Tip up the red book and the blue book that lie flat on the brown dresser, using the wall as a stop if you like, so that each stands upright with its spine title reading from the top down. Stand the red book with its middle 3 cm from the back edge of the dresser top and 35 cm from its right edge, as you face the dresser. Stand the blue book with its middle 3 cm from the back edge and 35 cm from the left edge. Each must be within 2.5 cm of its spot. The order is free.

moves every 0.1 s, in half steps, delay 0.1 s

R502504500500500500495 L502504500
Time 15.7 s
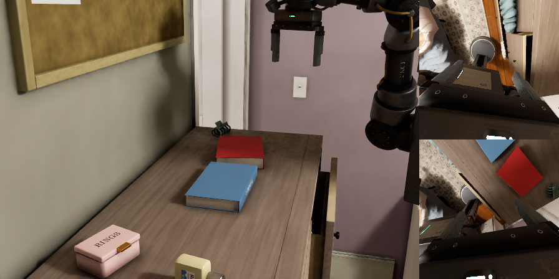C517 R552540541500600500426500567110e609503520 L621544479500600500426500567110e682502460

R500506500503500497500 L502502492
R500508508508500494483 L503498488501498502500
R497512520515498489500 L507490481505496505500
R493518527523496483486 L511480472506494508500
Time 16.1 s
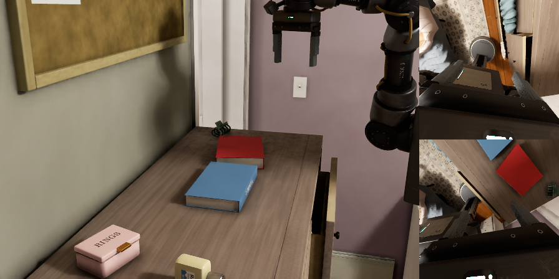C517 R552541542504600505426500567093e608504518 L621543476499600501425498566110e684502458

R487520530529494482500 L516472459508490510500
R477520527533492483484 L519470447508488510500
R464522522536490488500 L523468440510488511500
R453524515534486494481e464528472 L524468436512488511500
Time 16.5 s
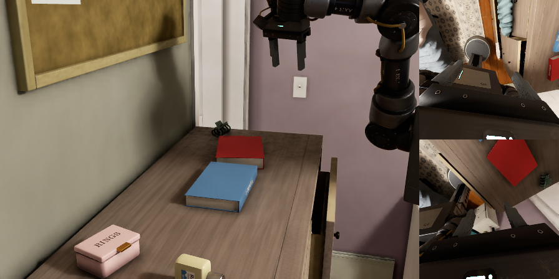C517 R548544547515596524423496563063e603508512 L625537468492600506421490561110e689501453

R440528510533482500500e463518491 L526470436512488511500
R429534503530480503479e469504511 L527472441510488511500
R420542491527478509500e476490531 L527476449508490510500
R415548477519474515480e486480540 L524482454508490510500
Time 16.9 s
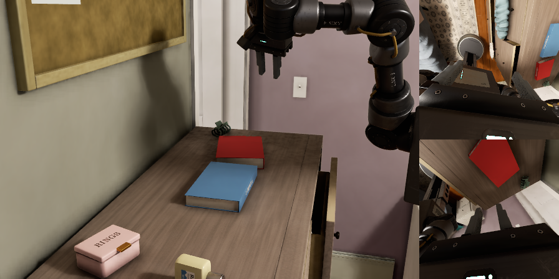C517 R533550548508587549415481548028e594511512 L630529454483598513418478552110e700501441

R419550461512474517500e498484534 L519488465506492508500
R430552450504476517500e516488512 L514496479505494503500
R436554441498478516488e523492497 L510500486
R443560428492478517500e520496493
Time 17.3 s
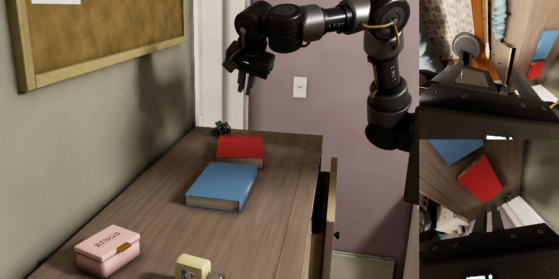C517 R519559540492584554411470534005e594509517 L633527449479596516416473548110e704501437

R450564418486478515500e513500491 L500504498500500502500
R461570408480478514500e510502492 L500504502
R472570406475482510500e506502491
R487568402472484505500e502504492
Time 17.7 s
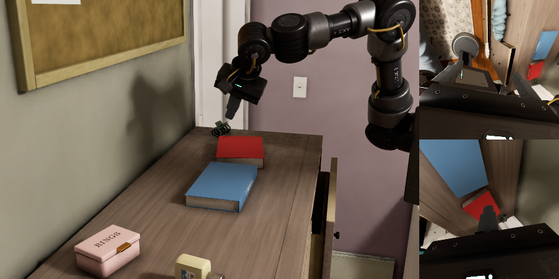C517 R509572523477587544410464524000e596510514 L633527448478596516416473548110e705502437

R498566399470486503500e498504491
R511564398467488500500e498506493
R521560398466492496500e496506493
R531556400465494491500e494508492
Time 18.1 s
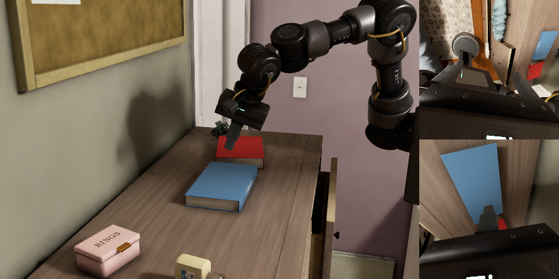C517 R509585502473594522408468523000e595511511 L633527448478596516416473548110e705501437

R539552400464494487500e492508492
R548546407465496485500e492508492
R549540417469498484500e494506492
R541528440477500486500e495504497
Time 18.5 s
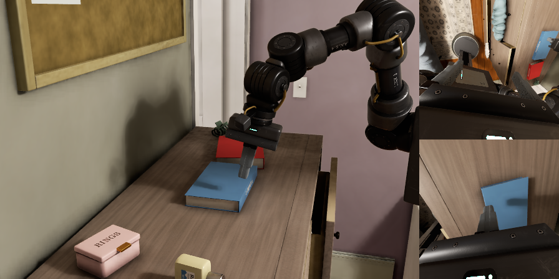C517 R518596480481598497405483526000e593514508 L633526448478596516416473548110e705501437

R529516464486500490500e496502499
R514508485
hold
hold
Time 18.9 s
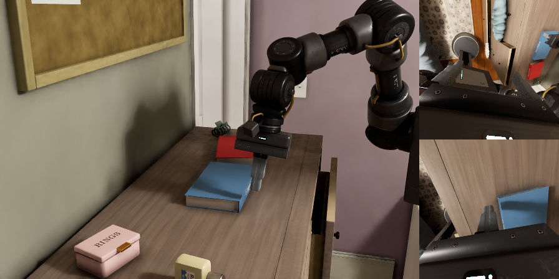C517 R522598475486598491404489527000e593515507 L633526448478596516416473548110e705501437

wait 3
R502502500 L500506500
R502504500 L502508500
L502508500
hold
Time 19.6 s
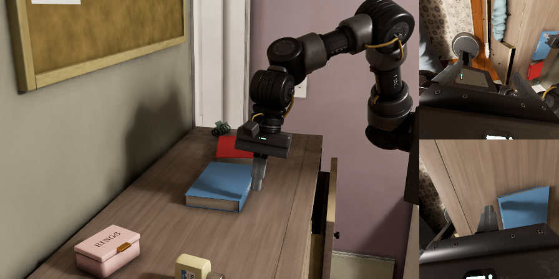C517 R522598476486599490404489527000e593515507 L633527448478596516416473547110e704501437

hold
R497520503
R493538504
R486552505
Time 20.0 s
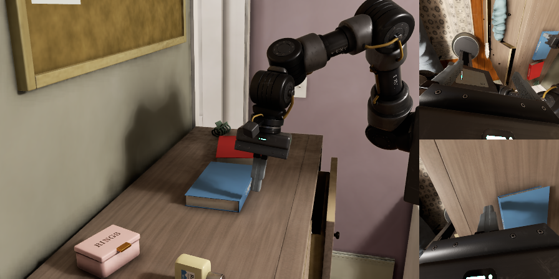C517 R522599476486598490404489527000e592515507 L634527448478596516416473548110e705501437

R478552505
R464536505500502500500e465524493
R448516502e455526497
R433504496498504500500e445528507
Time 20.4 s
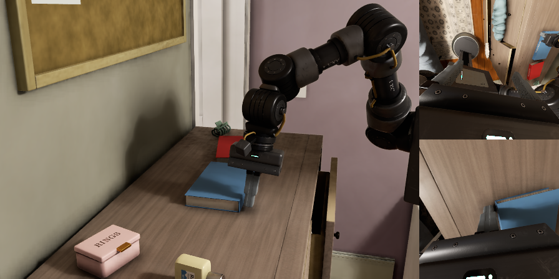C517 R517609477486599491404489527000e587520504 L634527448478596516416473548110e705501437

R423502493495506503500
R421500495492506508500
R429492497491504512500 L498506501
R458472504493504511500
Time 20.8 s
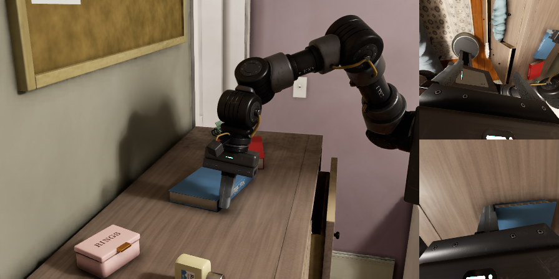C517 R503608476484598488406488531000e575526506 L634527448478596516416473548110e705501437

R488454516497502505500
R500460551500500500500
R497478588501500494500
R492494609502500492500
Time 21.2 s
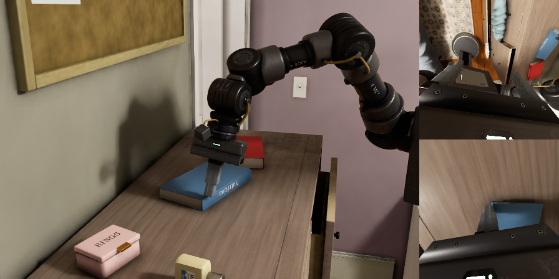C517 R497601480480597486407485533000e574523510 L633527448478596516416473548110e704501437

R485498618502500492500
R486502616504500493500
R488502615504500493500
R491504611504500493500
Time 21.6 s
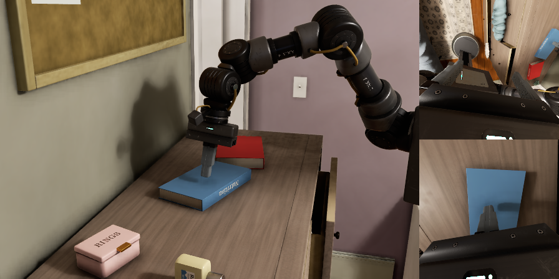C517 R494600503485598487406490532000e570520520 L633527449478596516416473548110e704501437

R491504613504500491500
R490506615504500491500
R489510613504500493500
R488510598503500495500
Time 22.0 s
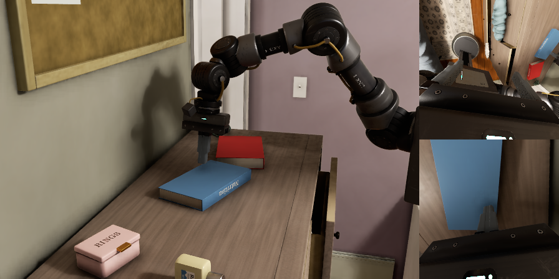C517 R492601529491599490405495532000e563519534 L634527448478596516416473548110e705501437

R492508576503500495500
R496504540
hold
R502500499
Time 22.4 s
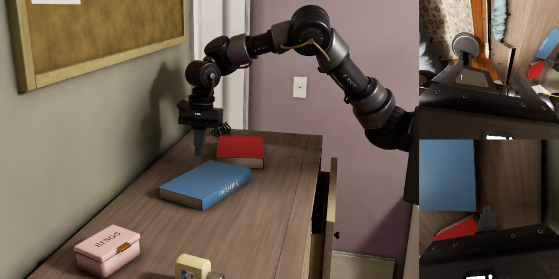C517 R490602542494599491405498532000e560520540 L633527449478596516416473548110e704501437

hold
hold
R503520503
R510536502
